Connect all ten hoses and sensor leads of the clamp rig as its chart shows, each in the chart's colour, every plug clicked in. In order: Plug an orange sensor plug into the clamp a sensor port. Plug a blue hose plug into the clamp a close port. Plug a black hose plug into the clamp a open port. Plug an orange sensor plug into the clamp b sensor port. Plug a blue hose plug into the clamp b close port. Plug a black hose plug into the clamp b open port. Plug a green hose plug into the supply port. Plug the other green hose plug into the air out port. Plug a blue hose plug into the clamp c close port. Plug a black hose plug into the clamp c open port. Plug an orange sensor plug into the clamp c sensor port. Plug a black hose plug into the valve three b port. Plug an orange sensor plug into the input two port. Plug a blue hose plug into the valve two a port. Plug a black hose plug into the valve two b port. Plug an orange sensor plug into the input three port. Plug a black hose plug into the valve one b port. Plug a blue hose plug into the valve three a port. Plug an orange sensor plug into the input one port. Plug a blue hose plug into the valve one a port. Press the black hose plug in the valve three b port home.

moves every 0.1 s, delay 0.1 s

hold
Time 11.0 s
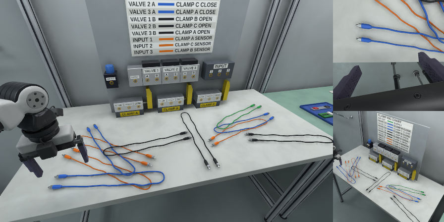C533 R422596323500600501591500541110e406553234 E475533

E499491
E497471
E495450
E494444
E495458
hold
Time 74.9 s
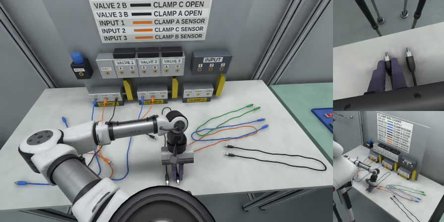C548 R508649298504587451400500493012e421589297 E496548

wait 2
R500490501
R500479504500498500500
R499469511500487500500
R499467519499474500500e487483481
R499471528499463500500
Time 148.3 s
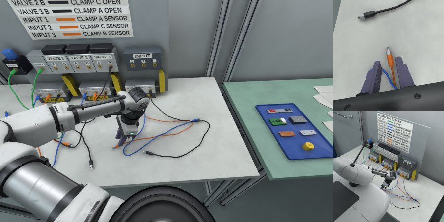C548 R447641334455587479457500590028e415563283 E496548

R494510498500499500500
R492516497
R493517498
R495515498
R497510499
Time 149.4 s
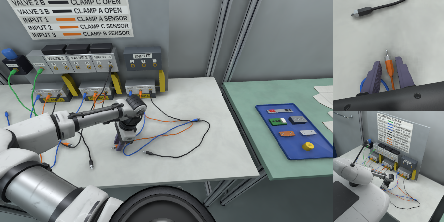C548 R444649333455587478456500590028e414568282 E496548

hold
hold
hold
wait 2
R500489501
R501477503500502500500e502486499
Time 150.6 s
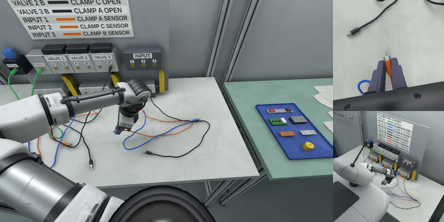C548 R447628342450587496492500600012e416556281 E496548

R524458549500545500500e507482503
R525460551500545500500e506489504
R526461552501545500500e500506505
R527462552501545500500e498514507
R527465552501546500500e500514510
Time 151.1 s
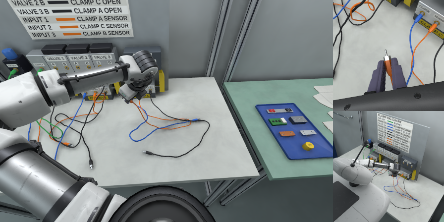C548 R460607367462587532564500577012e419549284 E496548

R525469555501545500500e504509514
R523475555501543500500e506511518
R517485552501537500500e507514521
R511495547501529500500e508516522
R504503537500516500500e508512519
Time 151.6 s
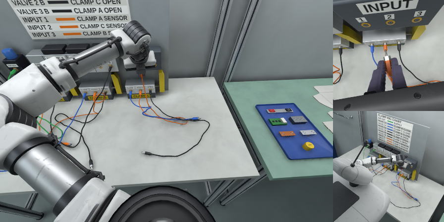C548 R471595393491587549599500517012e421555292 E496548

R501507526500507500500
R499506513
hold
R499501500
hold
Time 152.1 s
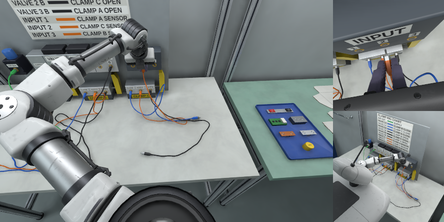C548 R472597402497587550600500506012e424559298 E496548

hold
hold
hold
hold
hold
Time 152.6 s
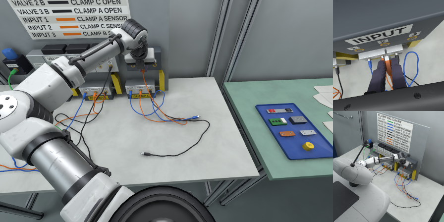C548 R472597402497587550600500507012e424559298 E496548

hold
R500500503
R500500505
R500501507
R500501506
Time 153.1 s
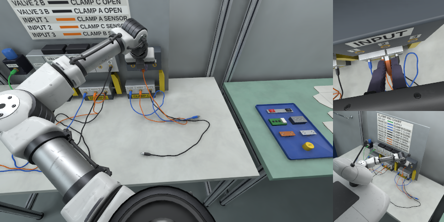C548 R472597403497587550600500507012e424559299 E496548

R500500506
R500499507
R499500510
R498501512
R498502513502500501500
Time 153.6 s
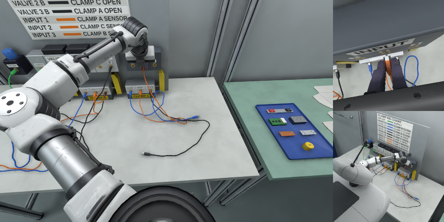C548 R472597407497587549600500506012e426560301 E496548

R498502513
hold
hold
R499502503503499500500
R499502498e495498493
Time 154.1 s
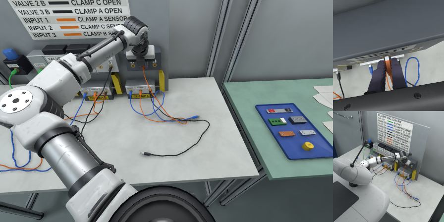C548 R472597409496587549600501506012e427560304 E496548

R499502497
hold
R500501498
hold
hold
R500501498499500500516
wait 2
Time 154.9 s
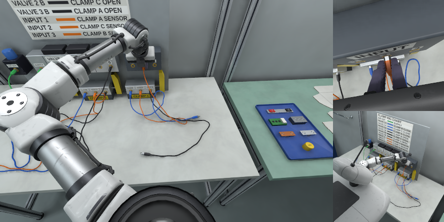C548 R472597408496585552600501507012e426560301 E496548

hold
hold
hold
R500497496
R500491489
R504485478500502500500
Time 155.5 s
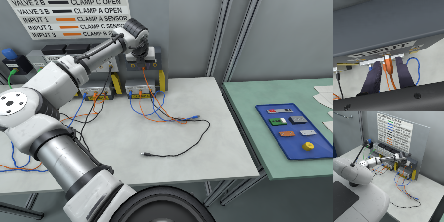C548 R472597407496586552600501507028e426560301 E496548

R512482467500507500500e489492480
R525493463500515500500e488498480
R539512466499524500500e489512487
R549531473499530499500e493525498
R552540479499533499500e497533506
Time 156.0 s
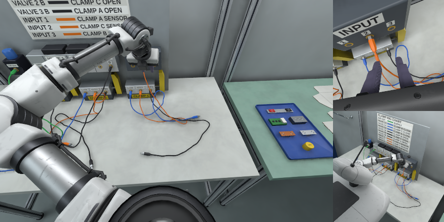C548 R483595391508586551598501483028e420561293 E496548

R552544483499533499500e501535511
R551544484499533500500e505533514
R550545484500533500500e509533517
R550544484500533500500e511532518
R550542484500532500500
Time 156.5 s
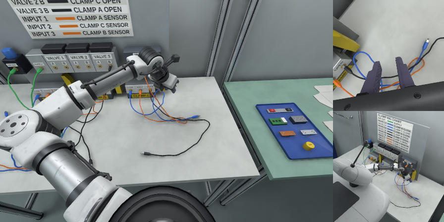C548 R506614383532586539577500437028e422574298 E496548

R547543484499531500500
R543538486500529500500
R537534487500524500500e518520518
R529527490500517500500
R520519493500509500500
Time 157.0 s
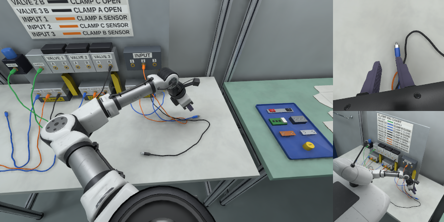C548 R530636376547587517533500406028e432590310 E496548

R513512496500504500500
hold
hold
hold
hold
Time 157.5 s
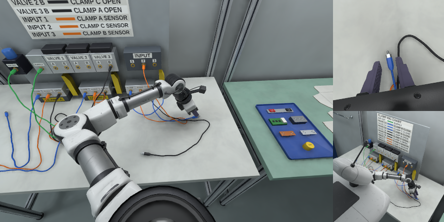C548 R534640374548587514528500404028e434592311 E496548

R500500500
R500503500500500500487
R501507500
R501512500500499500500
R503515501
R503514501
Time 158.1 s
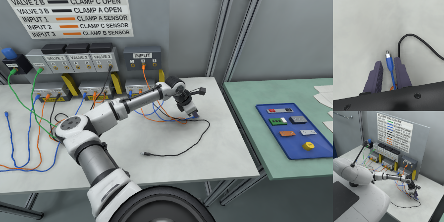C548 R534643374548587514528500404016e434593311 E496548

R503510501
R502506501
R500503503
R499502504
R499503503
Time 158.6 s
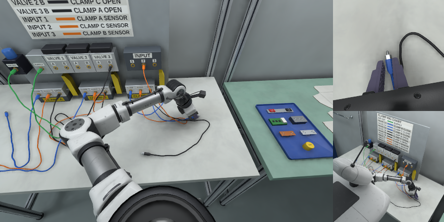C548 R535647375548587514529500404015e435596312 E496548

R500504502
R500503501
hold
hold
R500500500500500500484
hold
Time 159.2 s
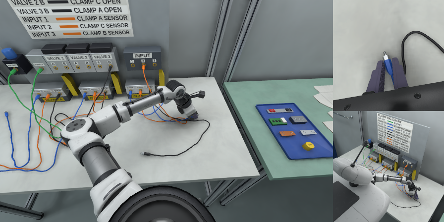C548 R535648376548587514528500404015e436596312 E496548

hold
hold
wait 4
R499490500e498491500
R497477500500499500500
R490461501500497500500
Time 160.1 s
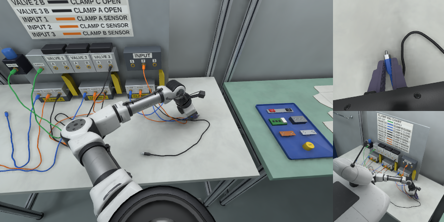C548 R535648376548587514528500404012e435596312 E496548

R481453502500495500500e487477492
R467450503500491499500e480475483
R455453503500486499500e474475474
R445460503500483499500e472480467
R441466504500483500500e474483466
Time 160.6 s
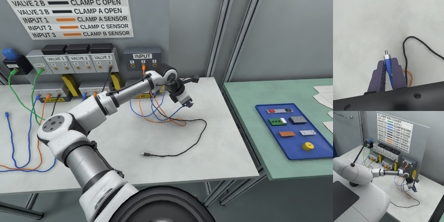C548 R523626377546586521540500409012e427585306 E496548

R438469504500483500500e475484464
R437472504500483500500e478487464
R436471504500482500500e481486464
R436473504500482500500e484486466
R435478504500482500500e486490467
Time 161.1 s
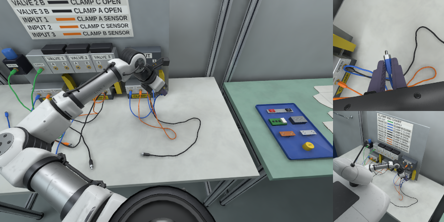C548 R489608379538586535568500427012e414575284 E496548

R433481504500482500500e488491468
R431485504501481500500e490494470
R431487503501481500500e492493472
R431489503500481500500e494492476
R430489503500481500500e496492480
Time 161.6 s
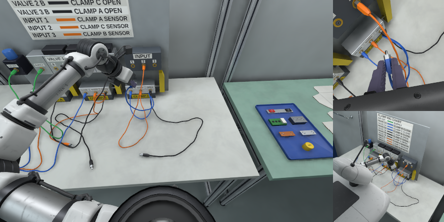C548 R455600380525585546588500452012e409572270 E496548

R430489503501481500500e497492484
R430489503501481500500e498493487
R430489503501481500500e499491492
R430490505500481501500e500494495
R432492510501481501500e501494505
